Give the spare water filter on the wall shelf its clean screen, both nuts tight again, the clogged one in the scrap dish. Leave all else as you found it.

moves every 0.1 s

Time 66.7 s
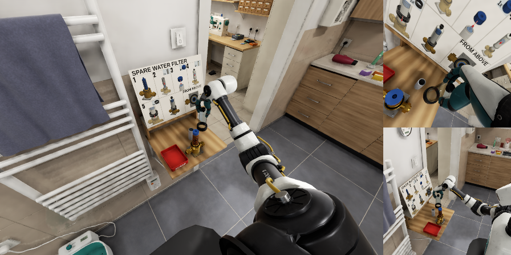C544 R518626411500600499440500580039t515518624i524572625m506572625r490542556l478542551e555605321 E465543

R501533500501503499500
R499523499501502500500
R500515498
R500506498501501500500
R500501498
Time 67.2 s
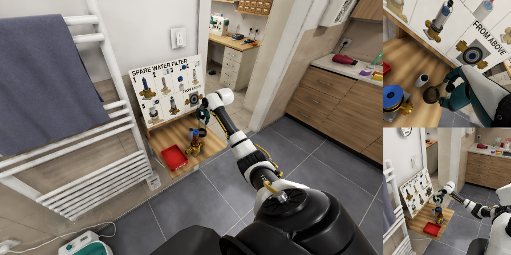C544 R518638411500600500443500582039t515518624i524572625m506572625r490542556l478542551e554609318 E465543

hold
hold
hold
R500499499
R500502499
R500506499
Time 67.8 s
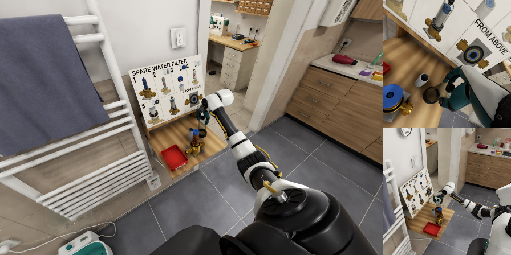C544 R518639411500600500443500582039t515518624i524572625m506572625r490542556l478542551e554610317 E465543

R499509498
R499511498
R499511498t501513498i499493499m500493498r500501500
R500508499t500505500i499498500m500498500
R500504499t500499500i500501500m500501500r500499500
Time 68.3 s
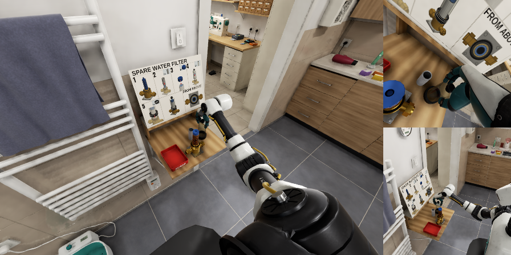C544 R518645411500600500443500582041t515517625i524573625m506573626r490543556l478542551e553611316 E465543

R500501499t500497500i500503500m500503500r500499500
R500499498t500495500i500505500m500505500
Rt500490500i500512500m500512500r500499504l500498504
Rt500493500i500509500m500509500l500499503
Rt500497500r500499507l501498506
